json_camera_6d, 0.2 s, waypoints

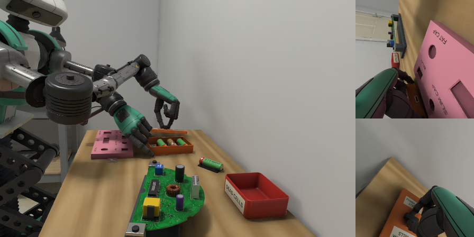R -38 23 843, -5 100 0, 100 5 7, 2, tips 14 32 124, 17 53 125, 6 44 68, -10 40 61, -21 39 55. L -93 87 726, 58 71 40, -34 -23 91, 57, tips 15 4 125, 14 -91 126, 6 -45 63, -10 -43 56, -22 -41 51. Base. Camera 1071, 6 -97 -23
{"right": {"position": [-0.038, 0.023, 0.843], "rotation": [-0.070, 0.000, 0.998, 0.996, 0.051, 0.070], "gripper": 0.002, "thumb": [0.014, 0.032, 0.124], "index": [0.017, 0.053, 0.125], "middle": [0.006, 0.044, 0.068], "ring": [-0.010, 0.040, 0.061], "little": [-0.021, 0.039, 0.055]}, "left": {"position": [-0.093, 0.087, 0.726], "rotation": [-0.738, 0.667, -0.102, -0.338, -0.235, 0.911], "gripper": 0.057, "thumb": [0.015, 0.004, 0.125], "index": [0.014, -0.091, 0.126], "middle": [0.006, -0.045, 0.063], "ring": [-0.010, -0.043, 0.056], "little": [-0.022, -0.041, 0.051]}, "base": [0.000, 0.000, 0.000]}

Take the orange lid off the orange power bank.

{"right": {"position": [-0.041, 0.021, 0.849], "rotation": [-0.178, -0.096, 0.979, 0.983, 0.026, 0.181], "gripper": 0.000, "thumb": [0.016, 0.046, 0.119], "index": [0.019, 0.038, 0.119], "middle": [0.006, 0.044, 0.066], "ring": [-0.010, 0.040, 0.059], "little": [-0.021, 0.040, 0.053]}, "left": {"position": [-0.092, 0.088, 0.726], "rotation": [-0.738, 0.667, -0.104, -0.339, -0.233, 0.911], "gripper": 0.042, "thumb": [0.019, -0.035, 0.125], "index": [0.018, -0.050, 0.120], "middle": [0.006, -0.045, 0.063], "ring": [-0.010, -0.043, 0.056], "little": [-0.021, -0.041, 0.051]}, "base": [0.000, 0.000, 0.000]}
